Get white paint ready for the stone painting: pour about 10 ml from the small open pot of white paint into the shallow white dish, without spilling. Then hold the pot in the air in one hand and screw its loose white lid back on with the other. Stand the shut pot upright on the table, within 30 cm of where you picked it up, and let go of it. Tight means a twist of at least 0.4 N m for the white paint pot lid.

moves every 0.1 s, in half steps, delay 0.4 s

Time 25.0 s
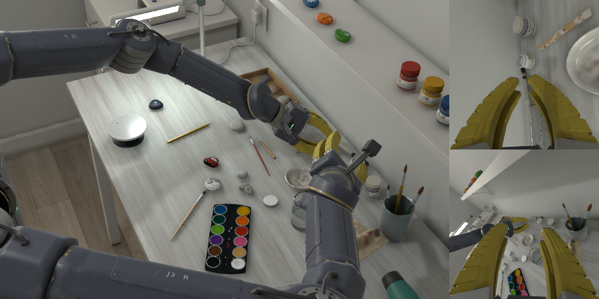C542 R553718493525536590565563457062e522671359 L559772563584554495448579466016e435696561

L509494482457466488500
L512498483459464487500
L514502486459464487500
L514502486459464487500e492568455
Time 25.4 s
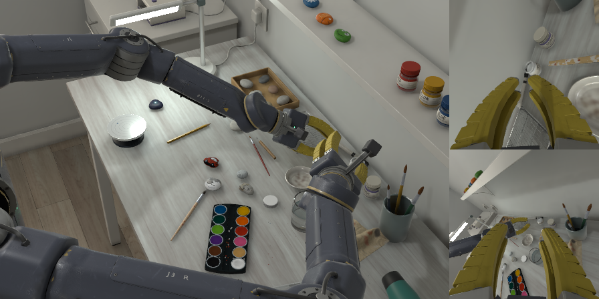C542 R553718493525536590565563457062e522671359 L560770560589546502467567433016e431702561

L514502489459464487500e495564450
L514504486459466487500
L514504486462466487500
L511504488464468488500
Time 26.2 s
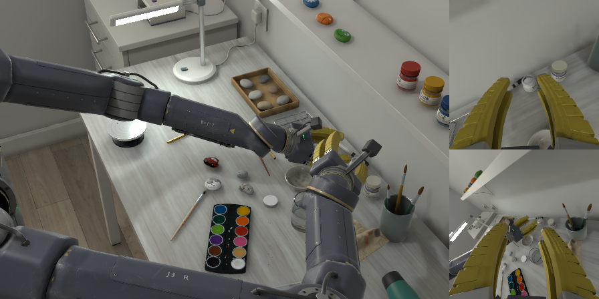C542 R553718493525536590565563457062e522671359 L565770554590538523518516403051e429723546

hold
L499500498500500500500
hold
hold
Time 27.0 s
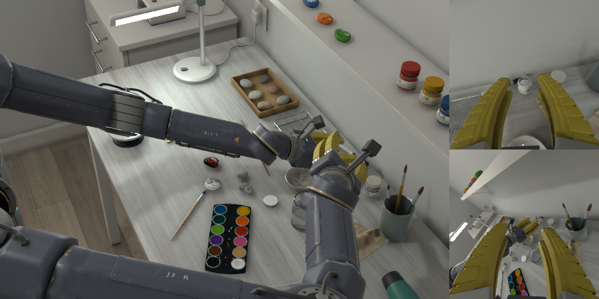C542 R553718493525536590565563457062e522671359 L567770552588537528531500405051e431728540

L541516516
L537514514
L528508513502498499500
L519508508
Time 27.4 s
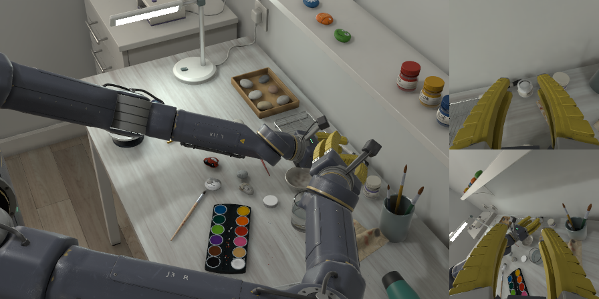C542 R553718493526536590565563457062e522671359 L571772554588537528530500405048e434726537

L511506504
L507506499500500503500
L503504497
hold
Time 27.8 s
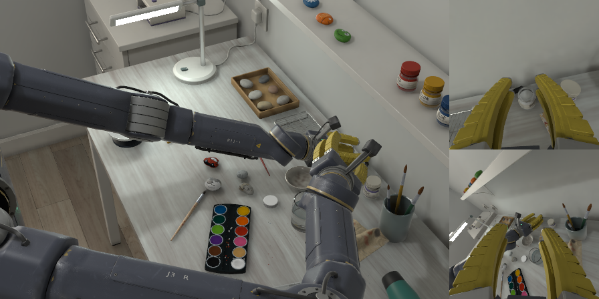C542 R553718493526536590565563457062e522671359 L578774557589537529531500405043e446720526

hold
L501500502500500500481
hold
L500500500
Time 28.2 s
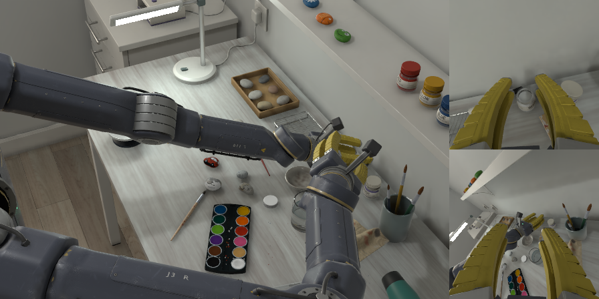C542 R553718493526536590565563457062e522671359 L579775557588538528531500405043e452715519

hold
hold
hold
hold
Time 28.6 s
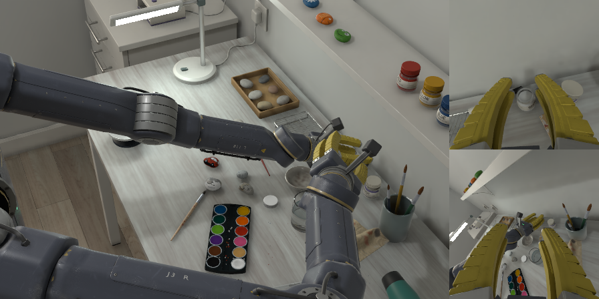C542 R553718493526536590565563457062e522671359 L579775557588538528531500405038e452715519

L500500500500500500495
hold
hold
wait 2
L501490507500498497500
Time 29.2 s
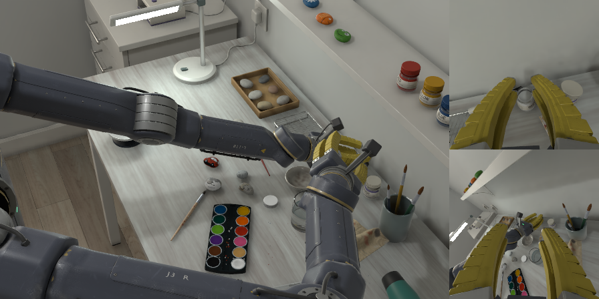C542 R553718493525536590565563457062e522671359 L579775557588538528531500405028e452715519

L497488505
L484490500500500500500
L471496493
L461498493
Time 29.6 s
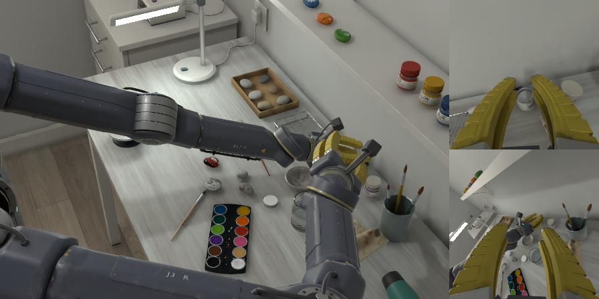C542 R553718493525536590565563457062e522671359 L579775557588538528531500405027e452715519

L457500494
L463504496
L476508499
L489510499
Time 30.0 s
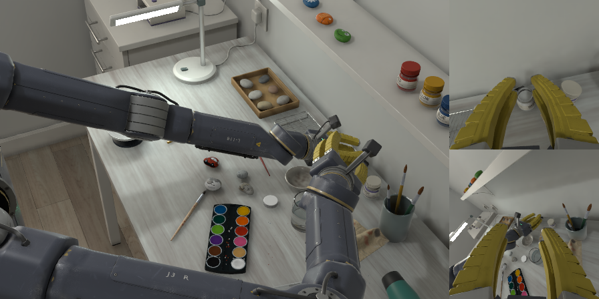C542 R553718493525536590565563457062e522671359 L576773557588537530532501405027e444721528

L494510499500500500531
hold
hold
hold
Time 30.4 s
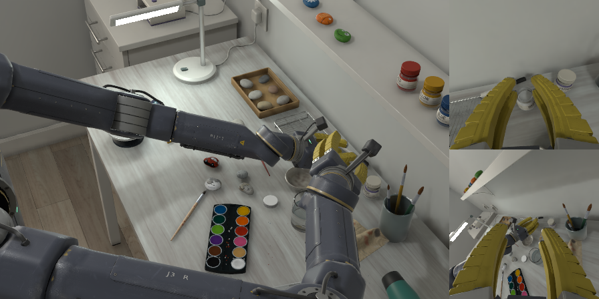C542 R553718493525536590565563457062e522671359 L569774556588537529531500405027e434727537

hold
hold
hold
hold
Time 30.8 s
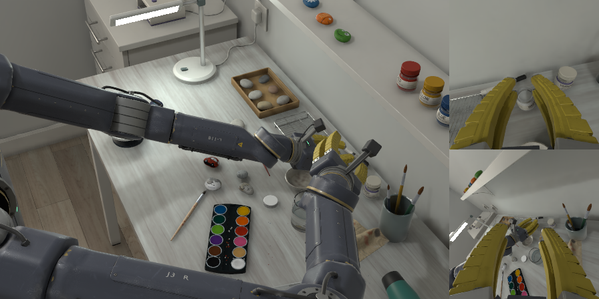C542 R553718493525536590565563457062e522671359 L568775556588537529531500405032e433728536

L503504500498498507500
L503508500494496512500
L504514502490492523500
L504520505488490530500
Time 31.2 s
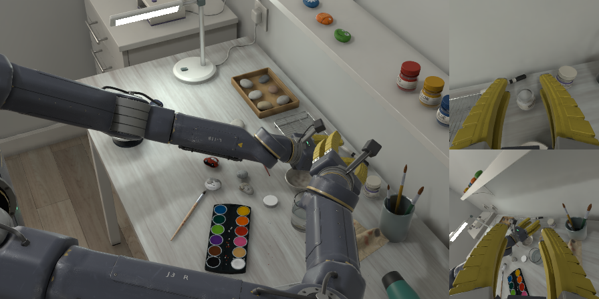C542 R553718493525536590565563457062e522671359 L568775556588537529531500405059e433728536

L507518505486488534500
L504520505486488534500
L503516503489490527500
L501512502492494519500
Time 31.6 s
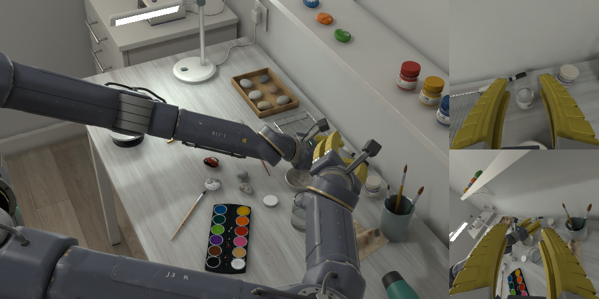C542 R553718493526536590565563457062e522671359 L568777556585543530533500406059e437724537

L500506500496496511500
hold
hold
L500500500500500500468
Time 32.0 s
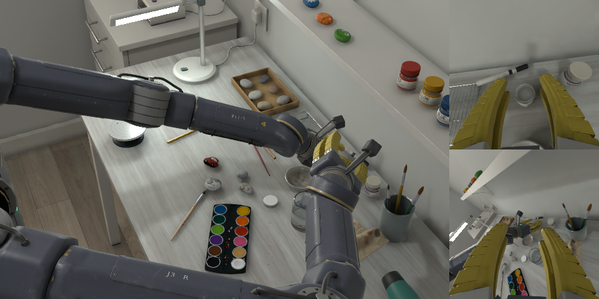C542 R553718493526536590565563457062e522671359 L569781557569565531541500409059e447714531

hold
hold
hold
hold
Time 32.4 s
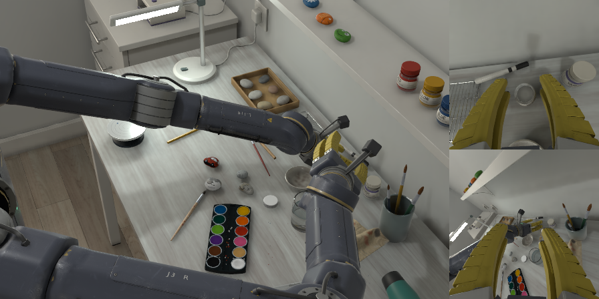C542 R553718493525536590565563457062e522671359 L569782557566569531542500409059e450711529

hold
hold
hold
hold
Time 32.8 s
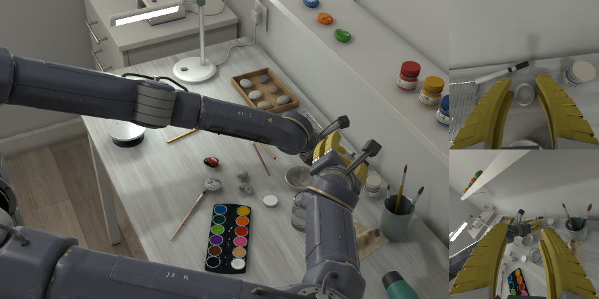C542 R553718493525536590565563457062e522671359 L569782557566569531542500409045e450711528

hold
R494504505500500497500 L497498500
R486506509501498492500 L496488498
R473512517503498485500 L493472498
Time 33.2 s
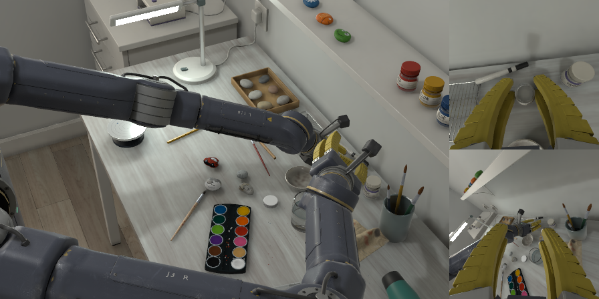C542 R553718493525536590565563457062e522671359 L569782557566569531542500409037e450711529

R463516525504496476500 L491458495
R451526532506496469500 L482444491498504501500
R445526537507496464500 L474436487498508501500e455508562
R442528537507496464500 L463432483499514498500
